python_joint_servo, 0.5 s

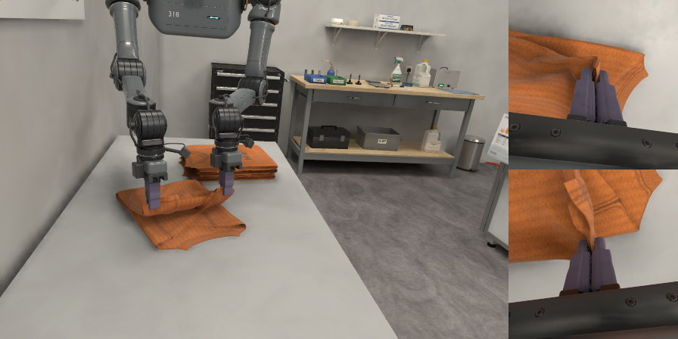R joints 27 -6 -13 56 -8 -79 87, 580 -96 890, 8 4 -100, 90 43 9, 6. L joints 12 -4 -27 77 36 -86 -73, 485 103 890, 8 4 -100, 90 43 9, 6. Torso joints 609. Base. Camera 1517 2 1344, -92 16 -35, 14 99 8
right.servo_j([0.478, -0.109, -0.230, 0.977, -0.137, -1.376, 1.517])
right.gripper.move(0.006)
left.servo_j([0.213, -0.070, -0.463, 1.347, 0.623, -1.503, -1.283])
left.gripper.move(0.006)
torso.move(0.609)
base.move(0.000, 0.000, 0.000)

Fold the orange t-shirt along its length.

right.servo_j([0.465, -0.108, -0.220, 1.062, -0.163, -1.449, 1.535])
right.gripper.move(0.005)
left.servo_j([0.230, -0.036, -0.515, 1.410, 0.687, -1.582, -1.301])
left.gripper.move(0.007)
torso.move(0.586)
